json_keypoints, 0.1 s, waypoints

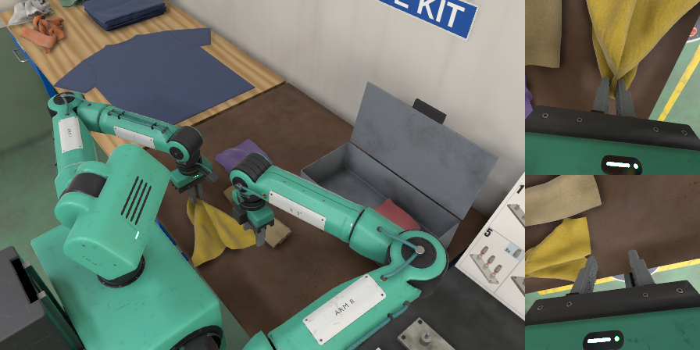R 375 58 133, -1 0 -100, -9 -100 0, 48. L 358 311 59, 1 0 -100, -100 1 -1, 11. Base. Camera -7 -480 1012, 43 55 -71, 78 -63 -2
{"right": {"points": [376.4, 58.5, 253.2, 377.6, 92.3, 133.2, 371.6, 24.7, 133.3]}, "left": {"points": [357.0, 311.4, 179.3, 343.0, 311.2, 59.2, 373.5, 310.8, 59.5]}, "base": [0.0, 0.0, 0.000]}

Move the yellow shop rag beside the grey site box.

{"right": {"points": [371.0, 70.1, 250.7, 370.3, 102.2, 130.6, 368.0, 37.4, 130.8]}, "left": {"points": [357.7, 310.8, 179.4, 344.9, 310.5, 59.4, 371.6, 310.2, 59.5]}, "base": [-0.6, -0.1, 0.000]}
